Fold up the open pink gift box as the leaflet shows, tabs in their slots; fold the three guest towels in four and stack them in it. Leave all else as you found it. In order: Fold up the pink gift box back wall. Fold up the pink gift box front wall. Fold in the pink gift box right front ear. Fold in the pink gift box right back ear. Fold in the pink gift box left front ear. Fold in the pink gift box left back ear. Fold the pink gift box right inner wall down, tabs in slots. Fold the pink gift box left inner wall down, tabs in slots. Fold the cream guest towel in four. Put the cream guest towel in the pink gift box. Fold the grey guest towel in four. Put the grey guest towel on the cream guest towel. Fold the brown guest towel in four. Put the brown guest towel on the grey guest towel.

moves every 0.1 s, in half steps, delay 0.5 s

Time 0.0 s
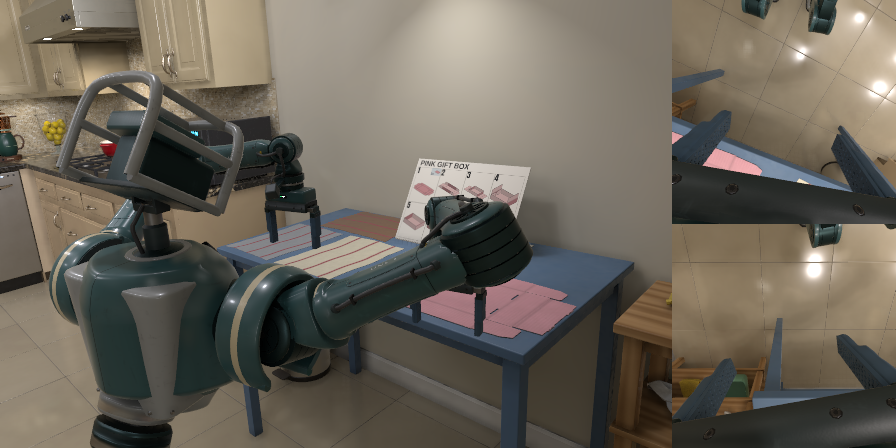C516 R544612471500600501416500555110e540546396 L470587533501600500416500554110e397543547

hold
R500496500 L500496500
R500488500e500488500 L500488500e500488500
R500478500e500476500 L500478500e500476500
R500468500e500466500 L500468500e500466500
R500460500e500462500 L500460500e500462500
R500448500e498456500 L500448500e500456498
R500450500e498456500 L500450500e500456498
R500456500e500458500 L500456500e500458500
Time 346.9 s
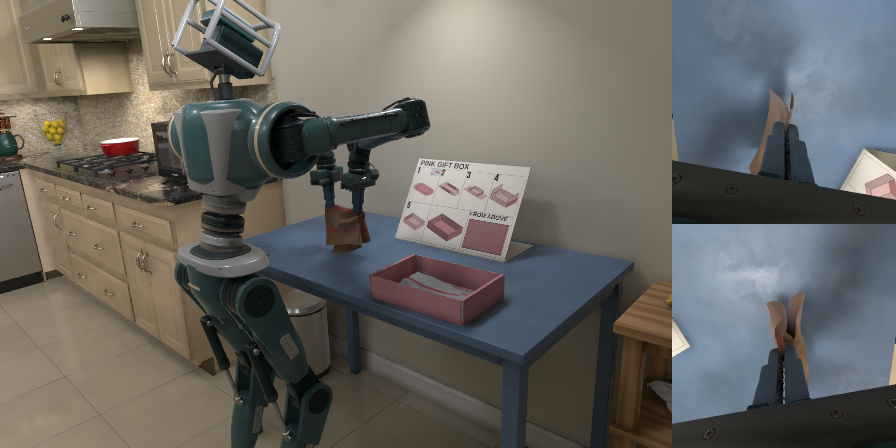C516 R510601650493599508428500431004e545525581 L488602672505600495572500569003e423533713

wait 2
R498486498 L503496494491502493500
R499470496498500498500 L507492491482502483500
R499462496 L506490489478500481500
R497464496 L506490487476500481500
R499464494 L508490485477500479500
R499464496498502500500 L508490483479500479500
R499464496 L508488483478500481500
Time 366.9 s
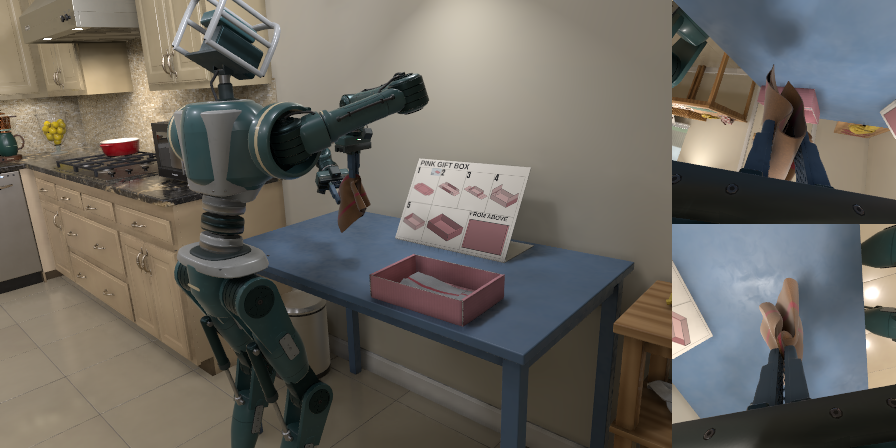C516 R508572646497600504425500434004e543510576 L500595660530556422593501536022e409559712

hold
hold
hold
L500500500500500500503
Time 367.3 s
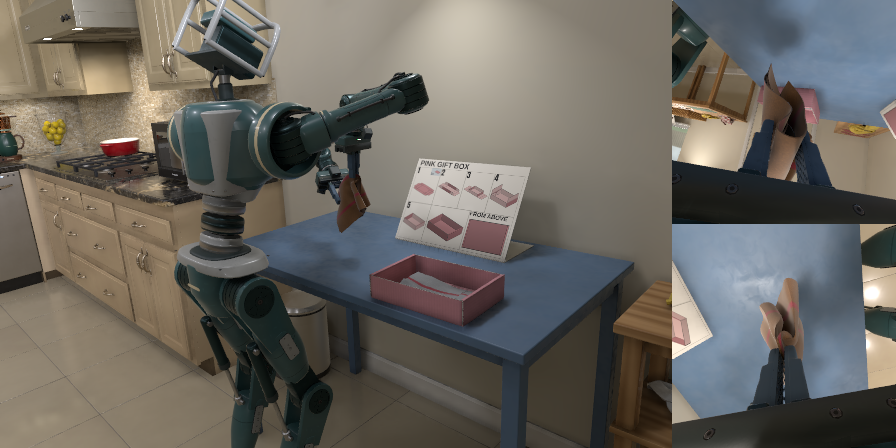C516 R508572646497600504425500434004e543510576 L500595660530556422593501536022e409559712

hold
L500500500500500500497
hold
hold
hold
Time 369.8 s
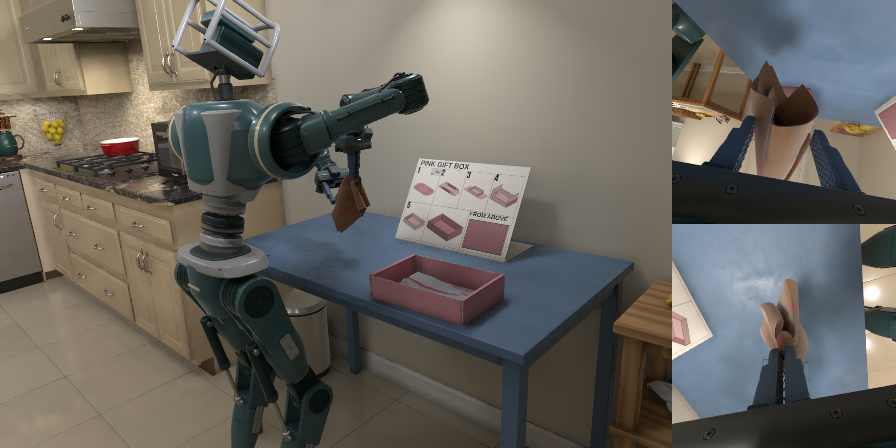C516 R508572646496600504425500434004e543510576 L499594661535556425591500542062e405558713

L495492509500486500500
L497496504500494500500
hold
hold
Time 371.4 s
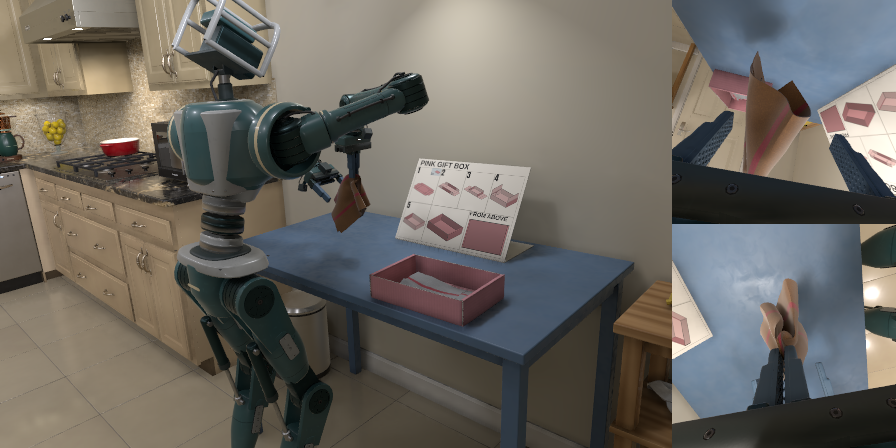C516 R508572646497600504425500434004e543510576 L499593663559559445568500573105e396552716

L489498489
L489498490
L487500490
L487500488500500502495
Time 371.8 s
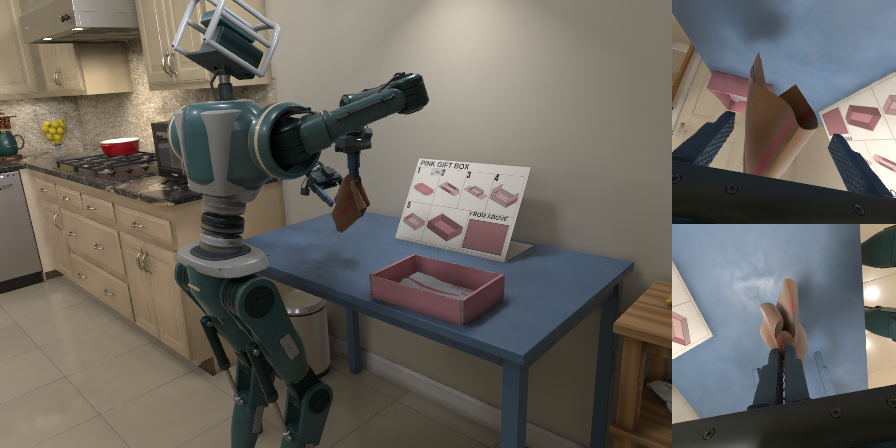C516 R508572646497600504425500434004e543510576 L499594660559559445568500573102e397553716

L487500488
L487498488500500500500
L487500488
L487500488
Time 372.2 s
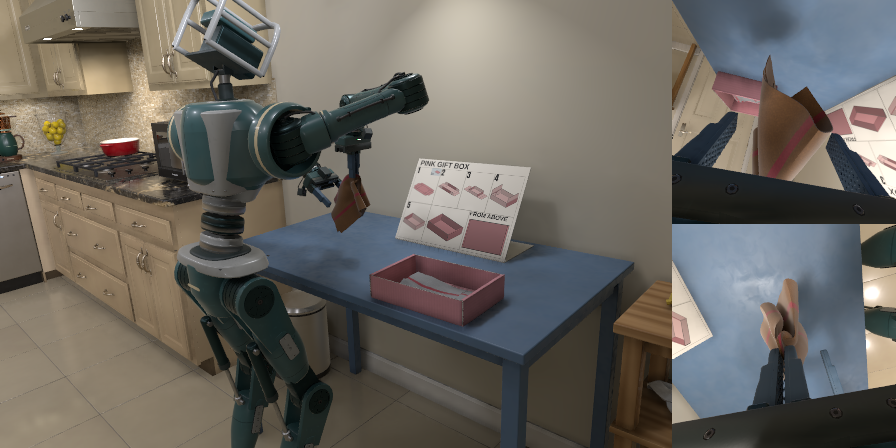C516 R508572646496600504425500434004e543510576 L497594657559559445568500573097e395552716

hold
L498500498500500500497
hold
hold
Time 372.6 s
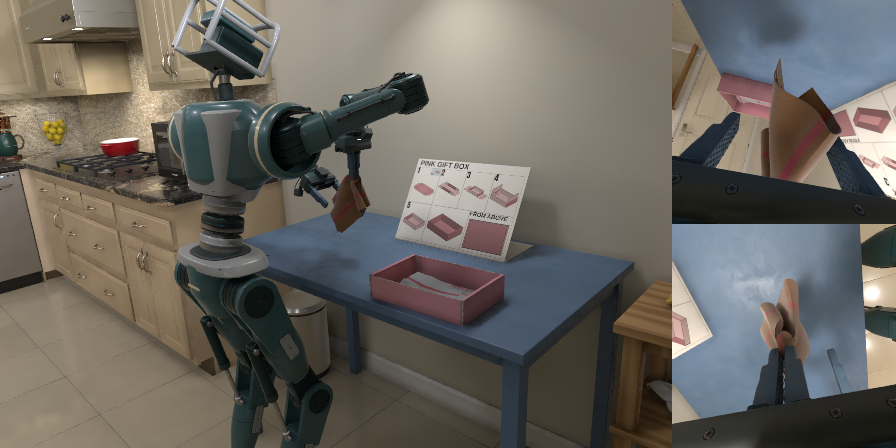C516 R508572646496600504425500434004e543510576 L494594655559559445568500573092e394552716

hold
hold
L500500500500500500493
L502500500
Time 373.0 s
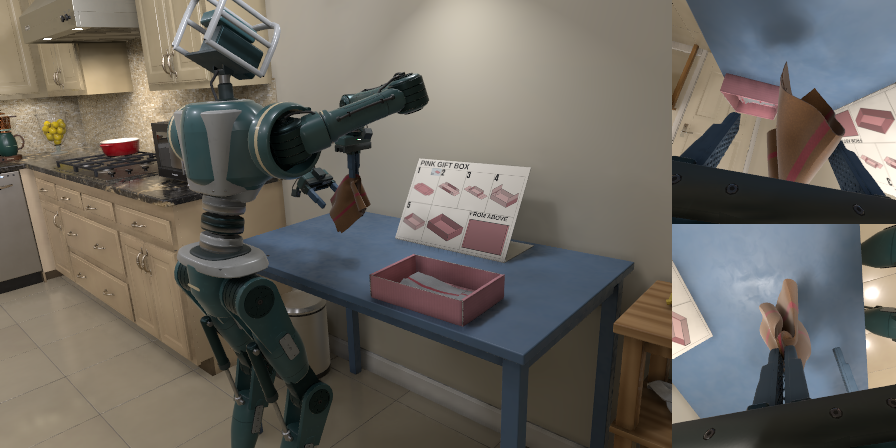C516 R508572646497600504425500434004e543510576 L493594654559559445568500573089e393552716

L504502499500500500492
hold
L504502497500500500492
L504502497
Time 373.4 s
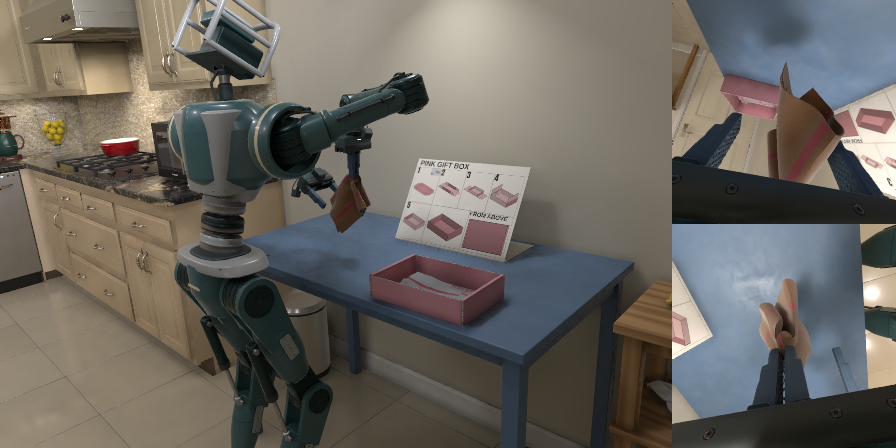C516 R508572646497600504425500434004e543510576 L493594654559559445568500573085e393552716

L504502499500500500492e508494501
L504502499
L504502499500500500492
L503504496
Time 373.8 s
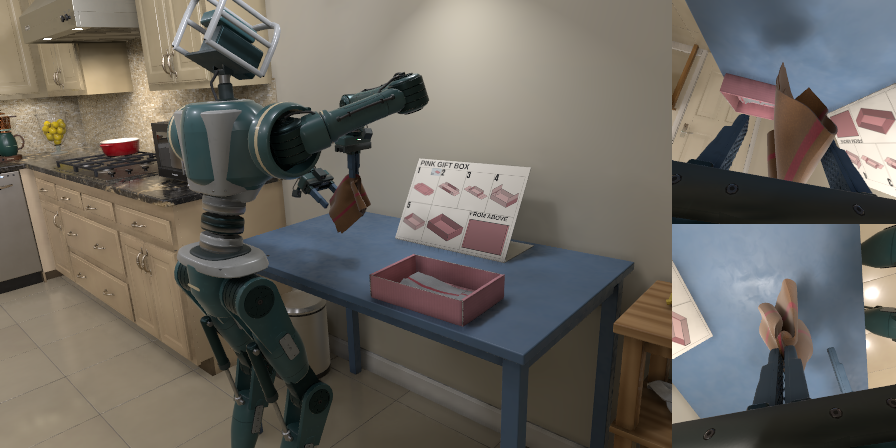C516 R508572646497600504425500434004e543510576 L493594653559559445568500573070e394552716

L504504497500500500492
hold
L504502499500500500492
L504502499
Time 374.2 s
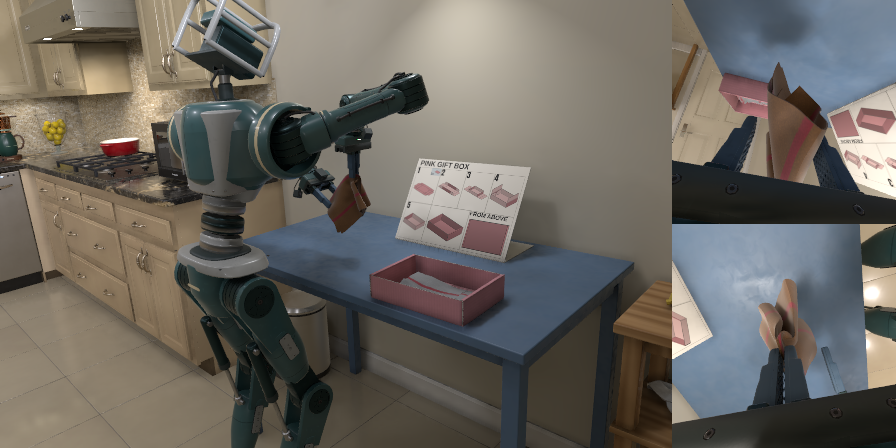C516 R508572646497600504425500434004e543510576 L495595653559559445568500573054e396552716

L504502497500500500490
L504502497500500500490
hold
L502502498
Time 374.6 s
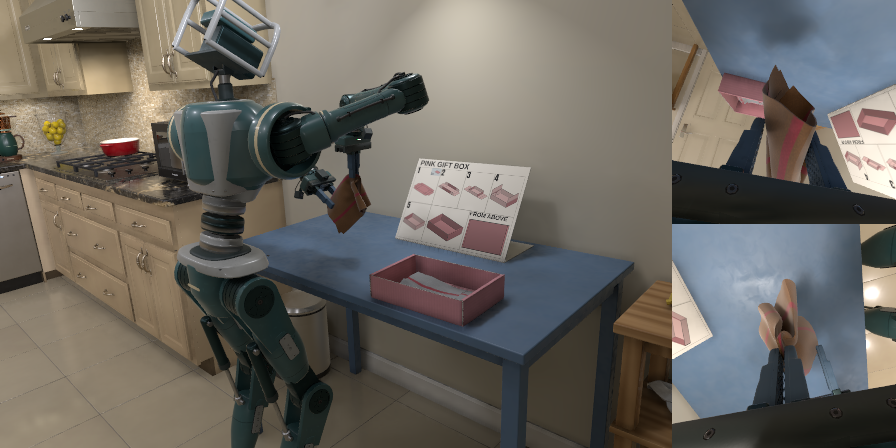C516 R508572646497600504425500434004e543510576 L495595652559559445568500573038e397552716

hold
L500500500
hold
L500500500500500500503
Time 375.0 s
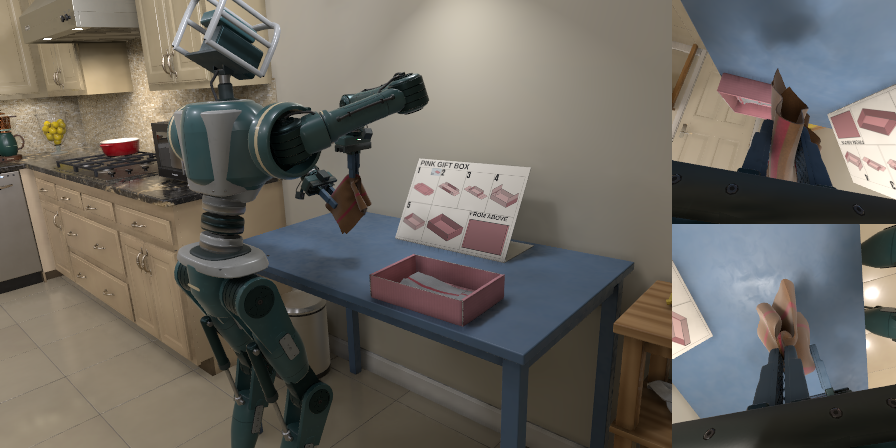C516 R508572646497600504425500434004e543510576 L496596652559559445568500573024e398553716

L500500500
L500500500500500500497
hold
hold
hold
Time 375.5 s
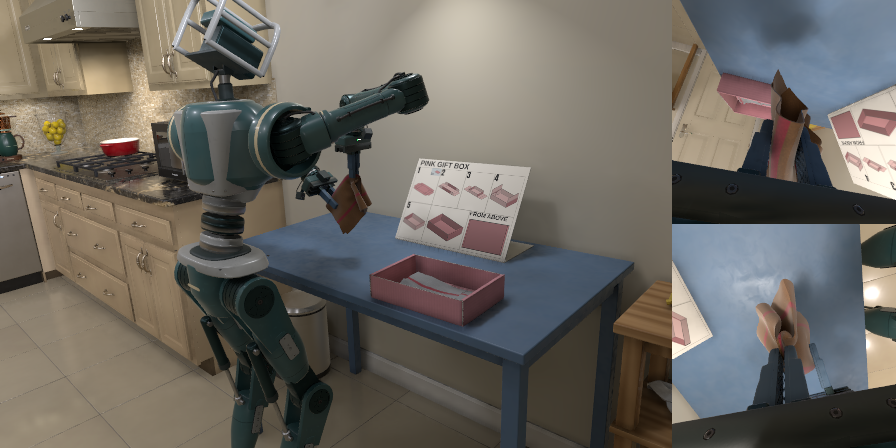C516 R508572646497600504425500434004e543510576 L496596652559559445568500573025e398553715

hold
L504506497
L507510493
L509514491
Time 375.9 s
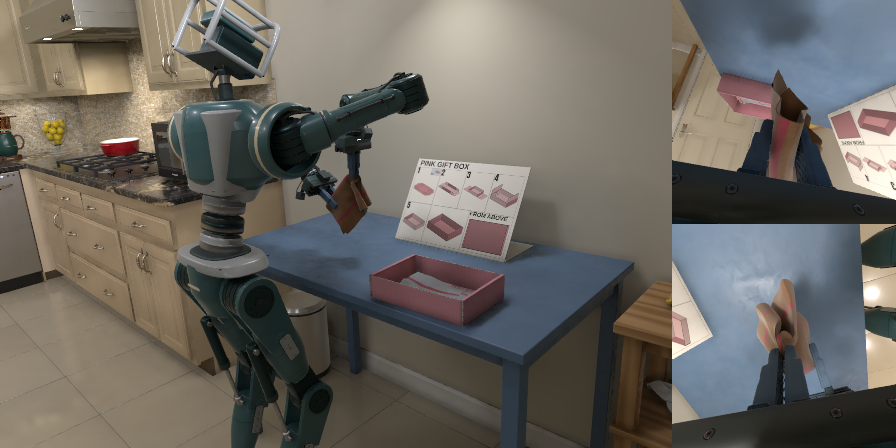C516 R508572646497600504425500434004e543510576 L496596652559559445568500573024e398553715

L509512493
L505506495
L500502498
hold
L500500500500500500495
hold
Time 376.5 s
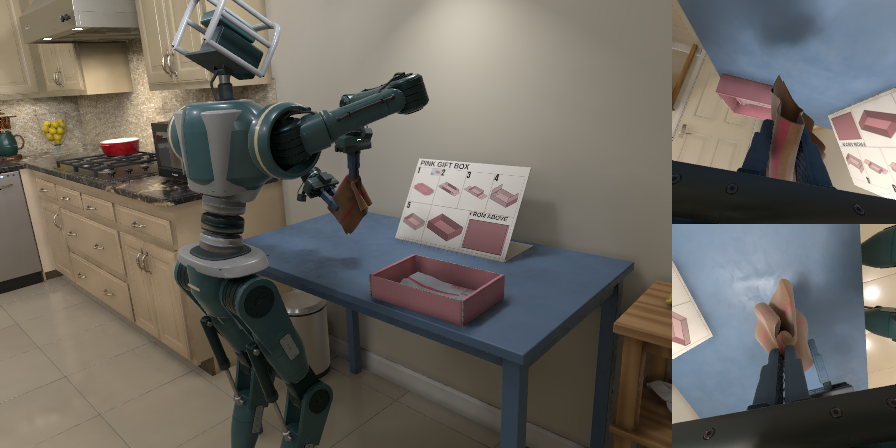C516 R508572646497600504425500434004e543510576 L498598650559559445568500573024e400554715

hold
hold
L500500500500500500493
hold
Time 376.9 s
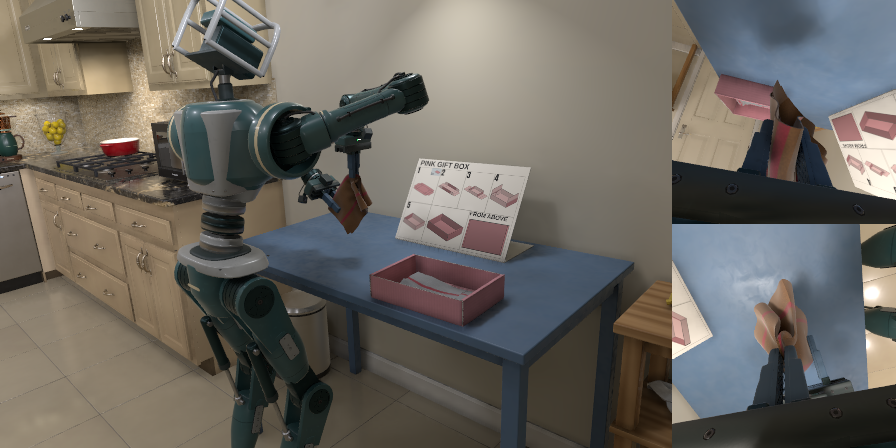C516 R508572646497600504425500434004e543510576 L498599650559559445568500573020e401555715

hold
hold
L500500500500500500496
hold
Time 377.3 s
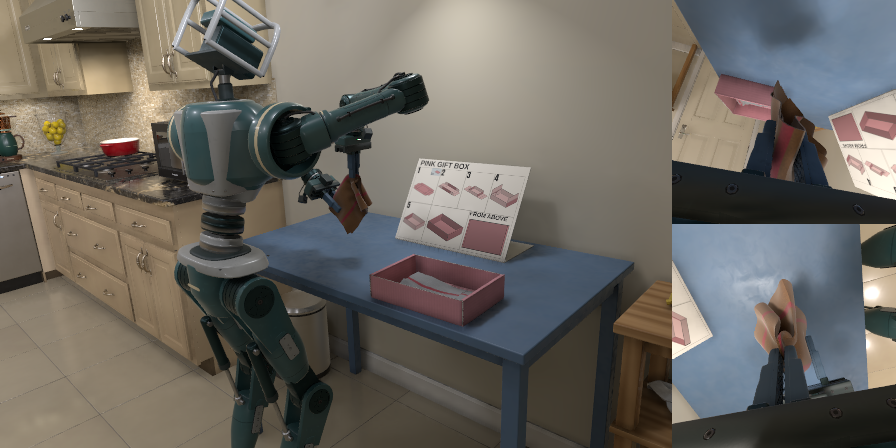C516 R508572646497600504425500434004e543510576 L498599650559559445568500573012e401555715

L500500500500500500497
hold
hold
hold
